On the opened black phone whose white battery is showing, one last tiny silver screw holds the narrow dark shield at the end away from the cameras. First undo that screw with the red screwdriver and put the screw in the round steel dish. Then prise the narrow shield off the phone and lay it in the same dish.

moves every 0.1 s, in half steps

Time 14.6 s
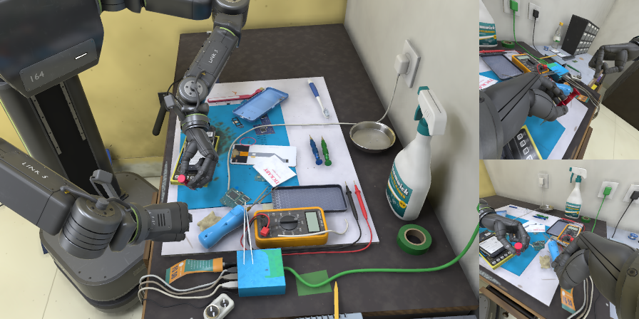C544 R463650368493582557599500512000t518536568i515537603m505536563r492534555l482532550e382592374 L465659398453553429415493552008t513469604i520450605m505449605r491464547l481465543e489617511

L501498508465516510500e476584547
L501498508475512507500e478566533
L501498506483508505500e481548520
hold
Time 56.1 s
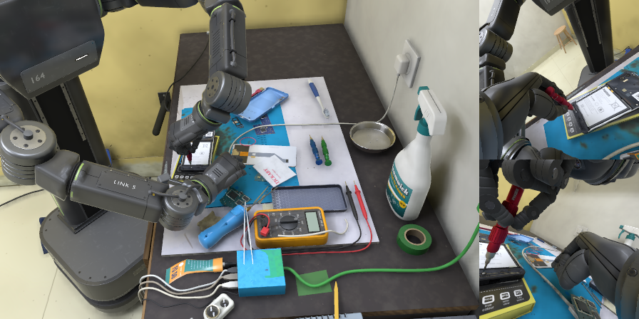C544 R488669418527569567564436541000t518536568i515537603m505536563r492534555l482532550e396627390 L464657420498599514600502501004t513469604i520449606m505455603r491464547l481465543e482591481

hold
hold
hold
L498496502
L496494503500502500500e494490491
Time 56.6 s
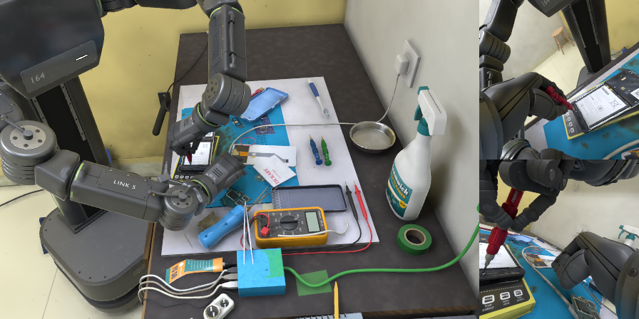C544 R488669418527569567564435541000t518536568i515537603m505536563r492534555l482532550e396627390 L464657420498599514600502499004t513469604i520449606m505455603r491464547l481465543e481591480

L496492503500510498500e484472479
L496492501499518496500e474460468
L496494501499512496500e479468475
L498498500500500498500
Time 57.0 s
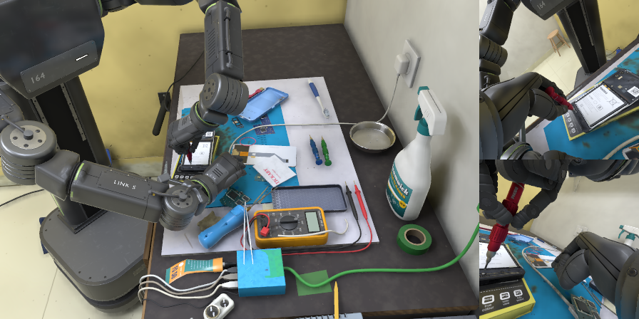C544 R488669418527569567564435541000t518536568i515537603m505536563r492534555l482532550e396627390 L464656420500599514600501492004t513469604i520449606m505455603r491464547l481465543e479586477

L500502502500486500500
L500502502500480500500e511510514
L500502502500484500500
hold
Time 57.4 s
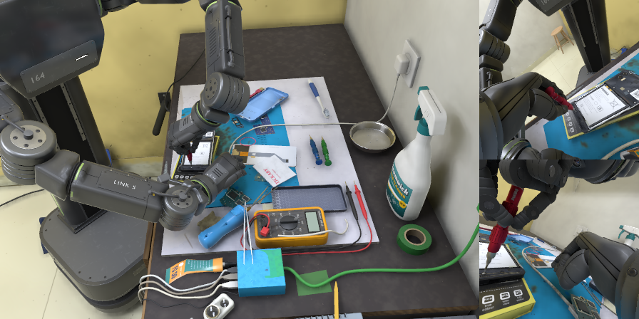C544 R488669418526569567564436541000t518536568i515537603m505536563r492534555l482532550e396627390 L464657421499599514600501500004t513469604i520449606m505455603r491464547l481465543e480586479

hold
hold
hold
L498500502500494500500
L498500502500488500500e508512513
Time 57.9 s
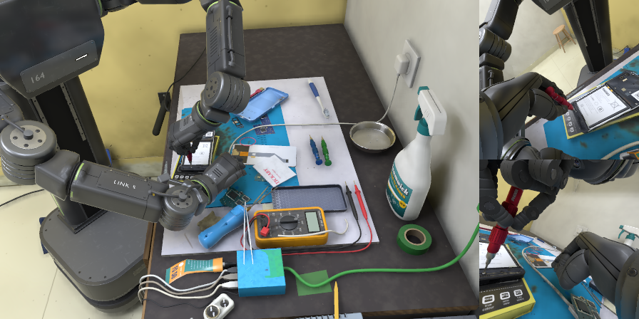C544 R488669418527569567564435541000t518536568i515537603m505536563r492534555l482532550e396627390 L464657420499599514600501502004t513469604i520449606m505455603r491464547l481465543e480586480

L498502502500480500500t504490497
L498502502500476500500
L498502500500472500500e515516526
L498502502500466500500e520524533
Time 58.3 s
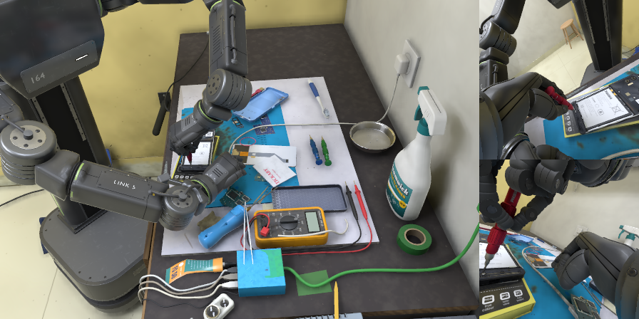C544 R488669418527569567564435541000t518536568i515537603m505536563r492534555l482532550e396627390 L464657421497599514599501514004t513469604i520449606m505455603r491464547l481465543e482587483

L500502502500458500500e524530544
L501502504500452500500e526532552
L503500504500448500500e525532558
L501500504498446500500e523530557
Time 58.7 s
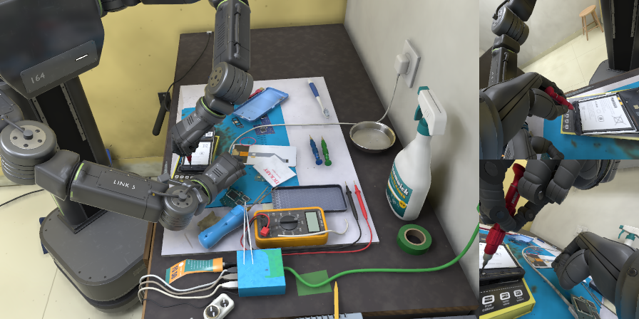C544 R488669418527569567564436541000t518536568i515537603m505536563r492534555l482532550e396627390 L464658421494599513593501537004t513469604i520449606m505455603r491464547l481465543e486591491

L500500502498444500500
L501500504500444500500
L500500502500450500500
L498500502500460500500
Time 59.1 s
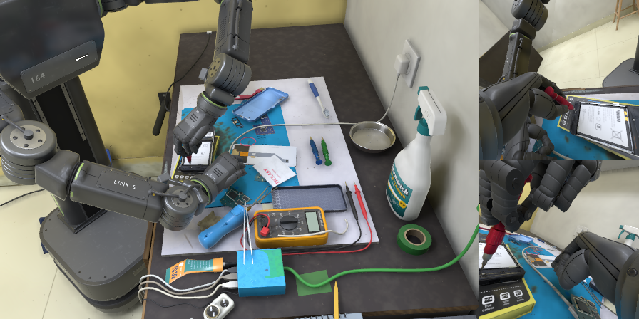C544 R488669418526569567564436541000t518536568i515537603m505536563r492534555l482532550e396627390 L465658421491599510578501563004t513469604i520449606m505455603r491464547l481465543e488592500

L498500502500472500500
L498500502500480500500
hold
hold
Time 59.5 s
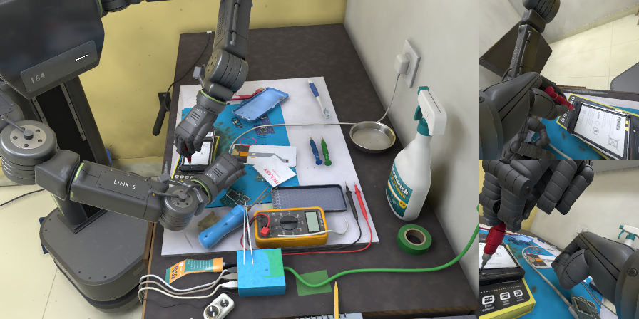C544 R488669418527569567564436541000t518536568i515537603m505536563r492534555l482532550e396627390 L465658421489599509568501573004t513469604i520449606m505455603r491464547l481465543e489591503

hold
hold
L498496500
L498492500500502498500
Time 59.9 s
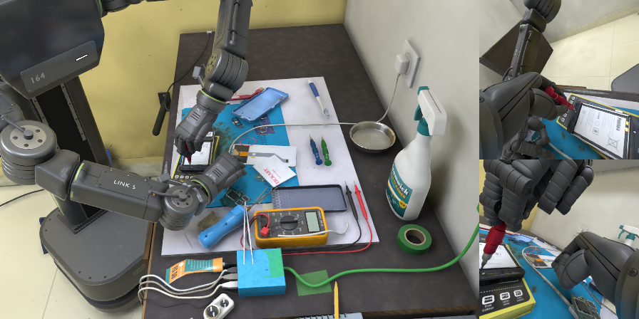C544 R488669418526569567564436541000t518536568i515537603m505536563r492534555l482532550e396627390 L465658421489599509568501573004t514469604i520449606m505455603r491464547l481465543e489591503

L498490500500514498500
L498488498500528500500
L495492497500554500500e493520452
L495494497500574500500e488524433
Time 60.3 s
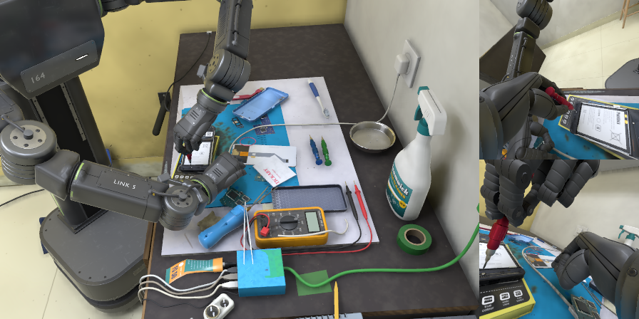C544 R488669418527569567564436541000t518536568i515537603m505536563r492534555l482532550e396627390 L465656421491599511580501560004t514469604i520449606m505455603r491464547l481465543e488592500

L493498497500586500500
L493498497500586500500
L493500497500572500500e477514431
L494502499500554500500
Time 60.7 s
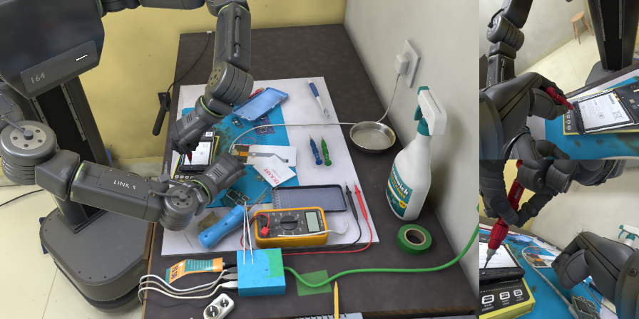C544 R488669418526569567564436541000t518536568i515537603m505536563r492534555l482532550e396627390 L464656421496599513598501520004t514469604i520449606m505455603r491464547l481465543e486596489

L494504499500538500500e482496457
L496504501500528500500e483486464
L498502500500518500500
L498500500
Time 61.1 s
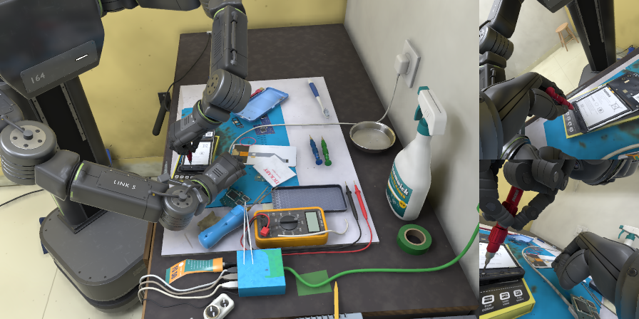C544 R488669418527569567564435541000t518536568i515537603m505536563r492534555l482532550e396627390 L464657420498599513600501505004t514469604i520449606m505455603r491464547l481465543e483594484

hold
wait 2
L498498500500502498500
L498498500500504498500e494492489
L498500500500506500500e492490487
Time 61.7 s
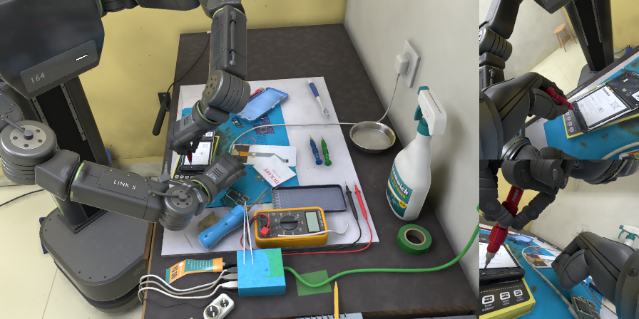C544 R488669418526569567564436541000t518536568i515537603m505536563r492534555l482532550e396627390 L464657420499599513600501503004t514469604i520449606m505455603r491464547l481465543e483593483

L498502500
L498502500500504500500
L498502500
hold
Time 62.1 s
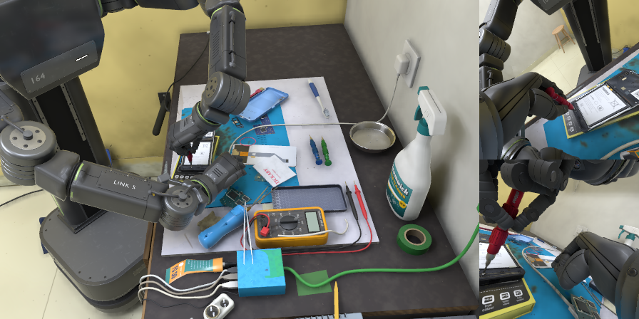C544 R488669418527569567564435541000t518536568i515537603m505536563r492534555l482532550e396627390 L464657420499599513600501501004t514469604i520449606m505455603r491464547l481465543e482592482

hold
L498502500
hold
L498502502500494500500
L498502502500488498500
L499502504500476498500
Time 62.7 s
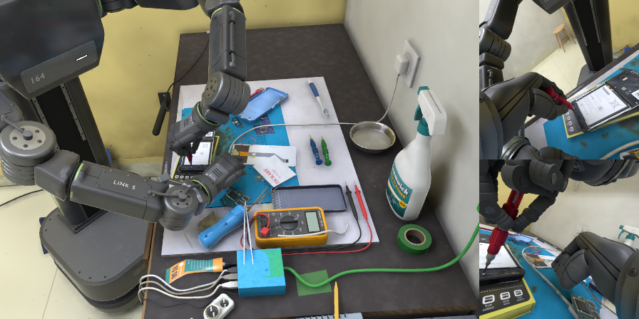C544 R488669418527569567564435541000t518536568i515537603m505536563r492534555l482532550e396627390 L464658420499599513600501502004t514469604i520449606m505455603r491464547l481465543e482592482

L498502502500464498500e511492528
L501502504500450500500
L503502504500442500500
L503502504500436500500e523510557
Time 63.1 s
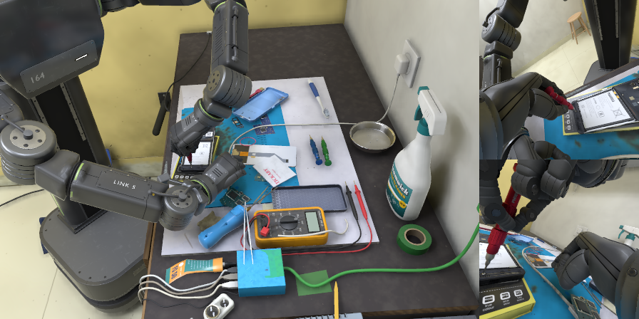C544 R488669418527569567564435541000t518536568i515537603m505536563r492534555l482532550e396627390 L464658421497599513597500525004t514469604i520449606m505455603r491464547l481465543e484591488

L503502504498436500500e524520563
L501502504498436500500
L501502504498438500500
L501502506500440500500
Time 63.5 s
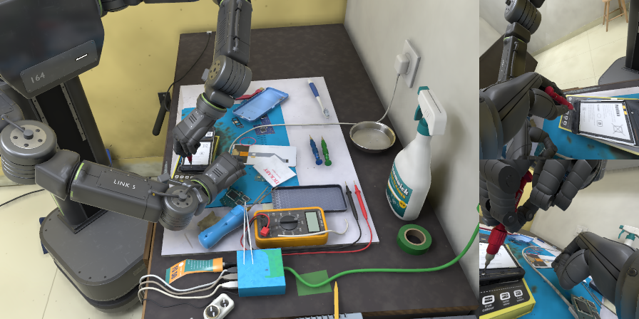C544 R488669418527569567564436541000t518536568i515537603m505536563r492534555l482532550e396627390 L465658421493599511583500556004t514469604i520449606m505455603r491464547l481465543e488592497

L501500504500444500500
L501500504500450500500t502490496
L499500504498456500500e501478526
L499500504498464500500
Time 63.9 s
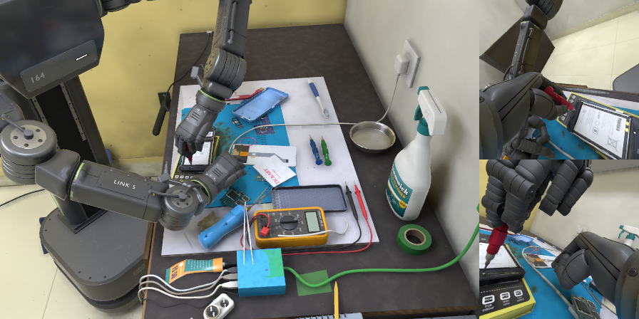C544 R488669418526569567564436541000t518536568i515537603m505536563r492534555l482532550e396627390 L465658421490599509564500577004t513469604i520449606m505455603r491464547l481465543e489589503

L498500502500472500500
L498500502500480500500
L498500500500486500500
hold
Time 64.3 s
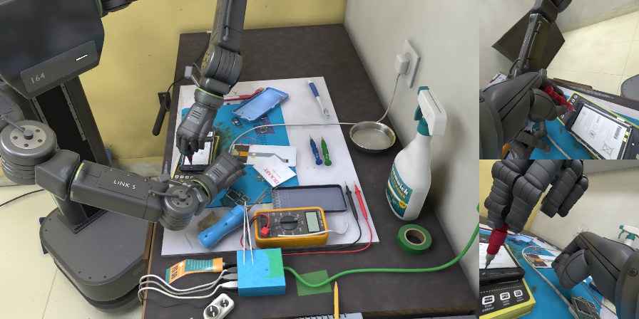C544 R488669418526569567564436541000t518536568i515537603m505536563r492534555l482532550e396627390 L465658422489599507553500585004t513468604i520449606m505455603r491464547l481465543e488586505

hold
hold
hold
L498500500500496500500
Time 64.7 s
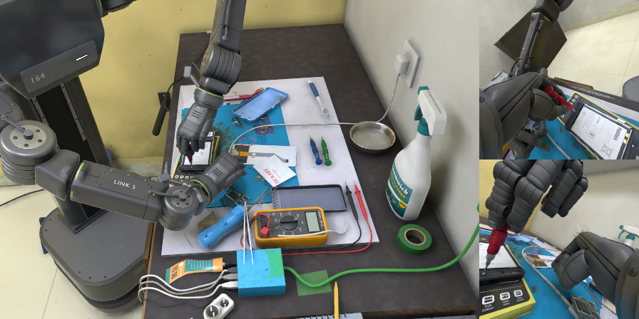C544 R488669418527569567564436541000t518536568i515537603m505536563r492534555l482532550e396627390 L465658421489599507551500586004t513468604i520449606m505455603r491464547l481465543e488586506

L498500502500490500500
L498500502500482500500e501500508
L498500502500476500500
L496500503500470500500e500494512
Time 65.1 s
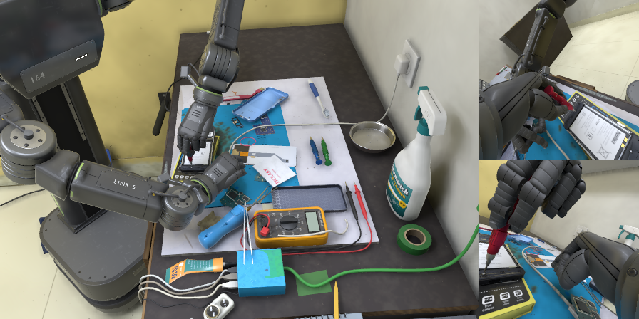C544 R488669418527569567564436541000t518536568i515537603m505536563r492534555l482532550e396627390 L465658422488599506543500590004t513468604i520449606m505455603r491464547l481465543e488585507

L496500503500466500500e498488511
L496500503500464500500e498488511
L499500504500464498500t504490497e497486507
L499500504500466498500
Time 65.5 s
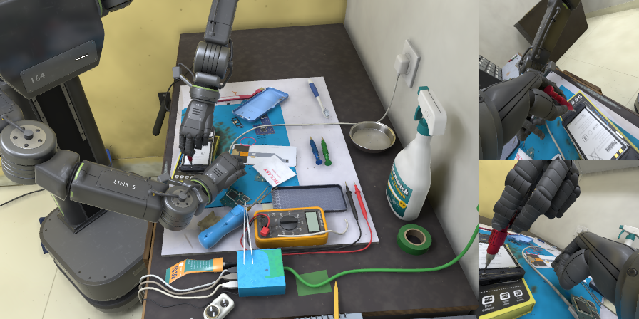C544 R488669418527569567564436541000t518536568i515537603m505536563r492534555l482532550e396627390 L465658422487599503525500597004t513468604i520449606m505455603r491464547l481465543e488583509

L497500505500466500500e494480501
L496500503500466500500e493480497
L496500503500464500500e496490501
L496500501500464500500e501502504
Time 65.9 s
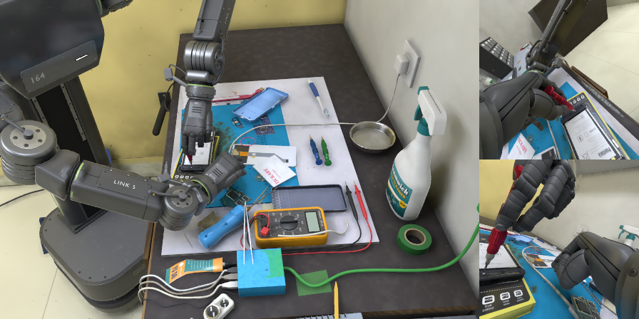C544 R488669418526569567564436541000t518536568i515537603m505536563r492534555l482532550e396627390 L465658422487599501506500600004t513468604i520449606m505455603r491464547l481465543e487579509

L496500503500464500500e506518509
L496502503500464500500e511534514
L496502503500464500500e510538512
L496502503500462500500
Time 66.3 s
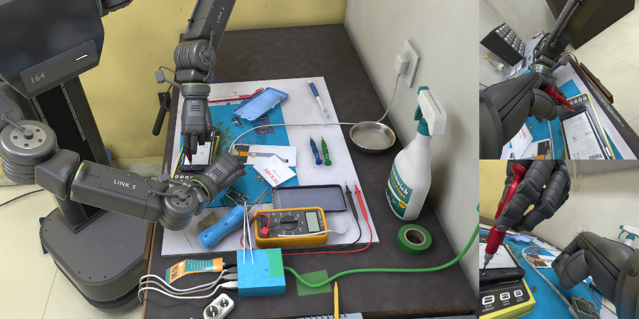C544 R488669418527569567564436541000t518536568i515537603m505536563r492534555l482532550e396627390 L465658423487599498487500599004t513468604i520449606m505455603r491464547l481465543e488583512

L498500502500460500500
L496500503500456500500
L498500502500454498500
L496500503500450498500
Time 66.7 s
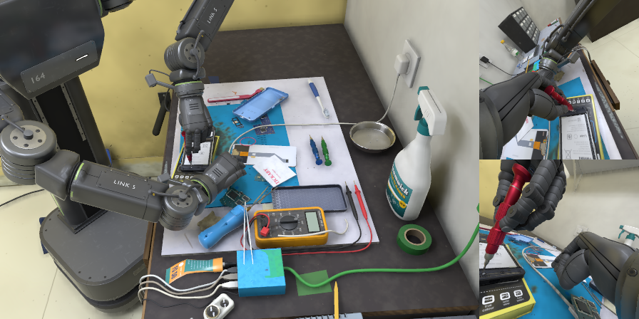C544 R488669418526569567564436541000t518536568i515537603m505536563r492534555l482532550e396627390 L465658423488599495464500593004t513468604i520449606m505455603r491464547l481465543e489586512

L496500503500448498500
L494500503500448500500
L494500501500454500500
L496500501500462500500
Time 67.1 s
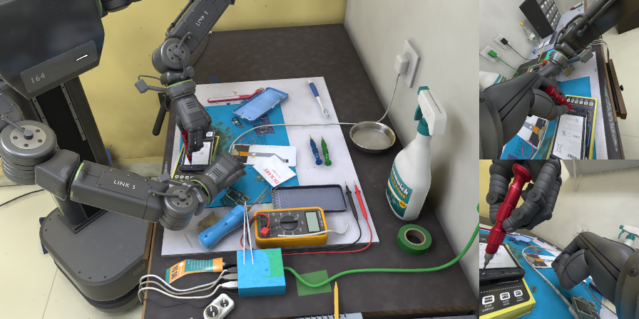C544 R488669418527569567564436541000t518536568i515537603m505536563r492534555l482532550e396627390 L464658423489599492440500580004t513469604i520449606m505455603r491464547l481465543e489589509

L496500501502474500500
L496500503502484500500
hold
hold
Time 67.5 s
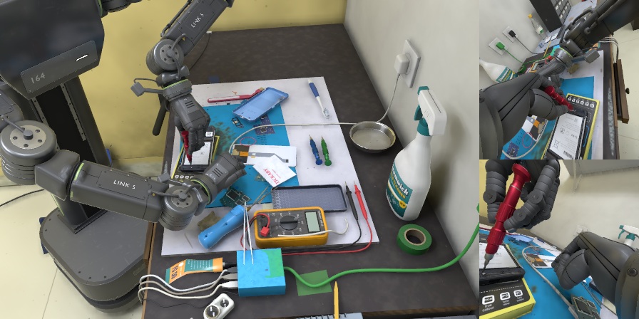C544 R488669418527569567564436541000t518536568i515537603m505536563r492534555l482532550e396627390 L464658423490599492433500574004t513469604i520449606m505455603r491464547l481465543e489589507

L498500500
hold
hold
L498496500
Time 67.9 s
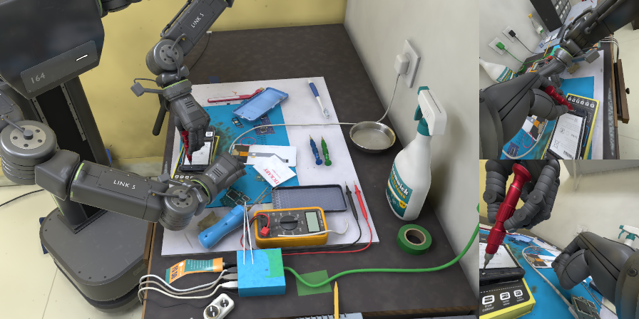C544 R488669418527569567564436541000t518536568i515537603m505536563r492534555l482532550e396627390 L464658423490599492433500574004t513469604i520449606m505455603r491464547l481465543e489589507

L498490500500502500500
L498488500500512500500
L500486498500528500500e499486516
L500492498500554500500e499484529
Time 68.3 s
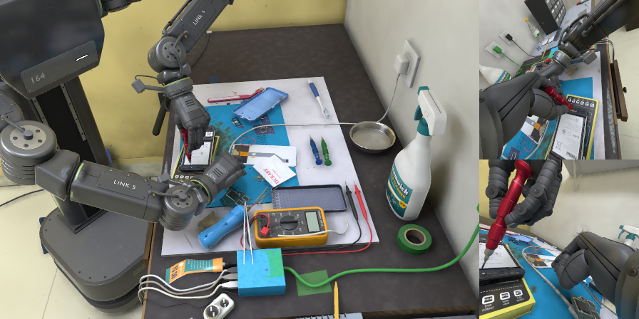C544 R488669418526569567564436541000t518536568i515537603m505536563r492534555l482532550e396627390 L464657423490599492437499578004t513469604i520449606m505455603r491464547l481465543e489589508

L502496498500576500500t505489496e501482536
L502498500500592500500
L502498500498600500500
L504496497498602500500e499496506
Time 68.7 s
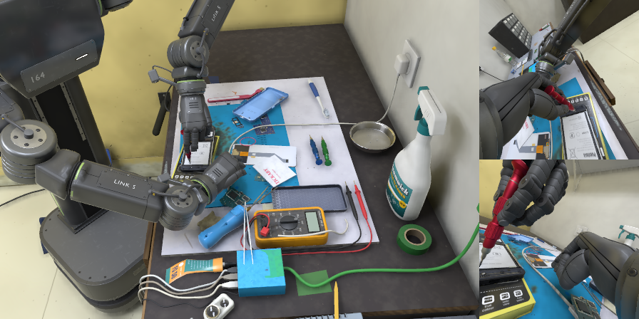C544 R488669418526569567564436541000t518536568i515537603m505536563r492534555l482532550e396627390 L465657424487599500484498599004t515469604i520449606m505455603r491464547l481465543e489585513

L505496493496604501500e506538501
L503496493496606501500
L499498496496616503500t502490496
L494498501498628502500
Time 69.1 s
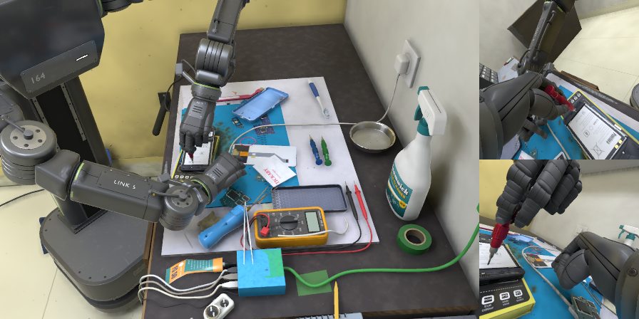C544 R488669418527569567564436541000t518536568i515537603m505536563r492534555l482532550e396627390 L466657423489599507541498591004t515469604i520449606m505455603r491464547l481465543e490592512

L491496504498638502500
L489496504498642502500e488546403
L489496506497632505500e479516398
L491498506498614502500e476484403
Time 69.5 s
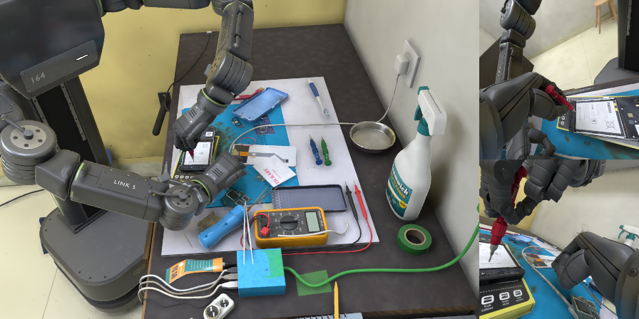C544 R488669418526569567564436541000t518536568i515537603m505536563r492534555l482532550e396627390 L465656424495599512592500540004t514469604i520449606m505455603r491464547l481465543e489601500

L493498507500588502500e475468419
L495498505500560500500e479466441
L497498505500536498500
L498498502500518498500
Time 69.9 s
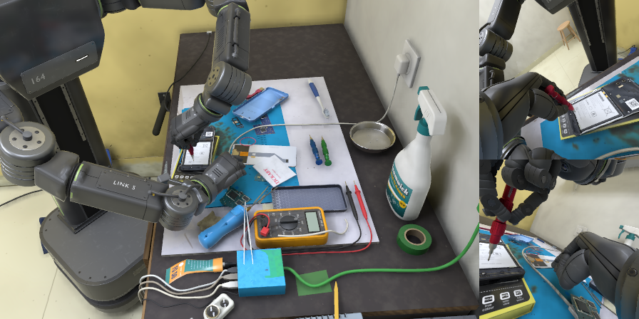C544 R488669418527569567564435541000t518536568i515537603m505536563r492534555l482532550e396627390 L465656425499599513600500507004t514469604i520449606m505455603r491464547l481465543e486596490

hold
hold
hold
Re506496513 L497498496500500502500e496496489
L498498490501500504500e493494483
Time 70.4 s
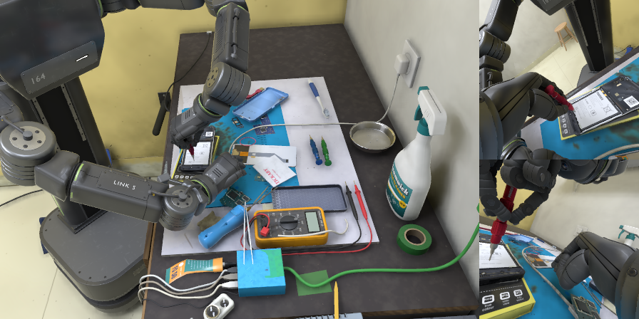C544 R488669418527569567564436541000t518536568i515537603m505536563r492534555l482532550e396627390 L465656424499599513600500505004t514469604i520449606m505455603r491464547l481465543e485595489

L495498485501498504500
L494500481
L492500481500494502500
L493500485500492500500
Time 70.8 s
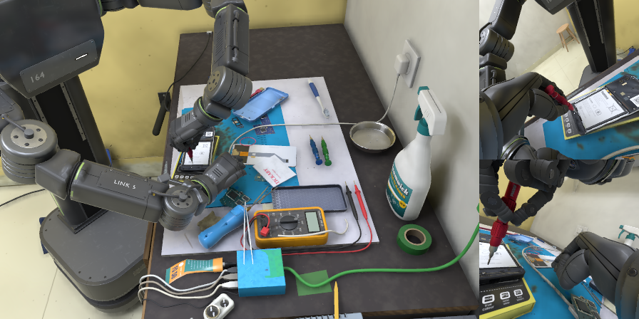C544 R488669418527569567564435541000t518536568i515537603m505536563r492534555l482532550e396627391 L464656422497599513600502506004t514469604i520449606m505455603r491464547l481465543e484595486

L494502491500488500500
L497502496500486500500
L498502500498488500500
L498500500498490500500t501490497
